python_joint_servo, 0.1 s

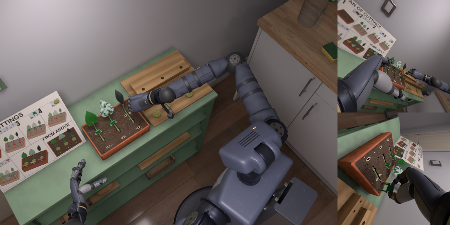R joints 100 33 -110 99 46 -34 6, 654 -63 131, 68 -19 -71, 26 97 0, 8, tips 15 31 124, 16 62 126, 7 45 63, -10 42 56, -22 41 51. L joints 27 26 29 102 87 -93 44, 516 303 254, 1 -98 -19, -100 -2 6, 96, tips 15 12 123, 21 -106 124, 4 -106 125, -13 -107 122, -28 -104 102. Torso joints 616. Base. Camera 56 451 1480, 29 -38 -88, -78 -63 2
right.servo_j([1.753, 0.578, -1.928, 1.731, 0.798, -0.596, 0.098])
right.gripper.move(0.008)
right.move_thumb(0.015, 0.031, 0.124)
right.move_index(0.016, 0.062, 0.126)
right.move_middle(0.007, 0.045, 0.063)
right.move_ring(-0.010, 0.042, 0.056)
right.move_little(-0.022, 0.041, 0.051)
left.servo_j([0.478, 0.453, 0.513, 1.780, 1.521, -1.621, 0.777])
left.gripper.move(0.096)
left.move_thumb(0.015, 0.012, 0.123)
left.move_index(0.021, -0.106, 0.124)
left.move_middle(0.004, -0.106, 0.125)
left.move_ring(-0.013, -0.107, 0.122)
left.move_little(-0.028, -0.104, 0.102)
torso.move(0.616)
base.move(0.000, 0.000, 0.000)

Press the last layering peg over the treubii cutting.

right.servo_j([1.710, 0.508, -1.903, 1.674, 0.759, -0.605, 0.122])
right.gripper.move(0.000)
right.move_thumb(0.017, 0.046, 0.120)
right.move_index(0.018, 0.046, 0.120)
right.move_middle(0.007, 0.045, 0.062)
right.move_ring(-0.011, 0.042, 0.056)
right.move_little(-0.021, 0.041, 0.051)
left.servo_j([0.478, 0.453, 0.513, 1.781, 1.521, -1.621, 0.777])
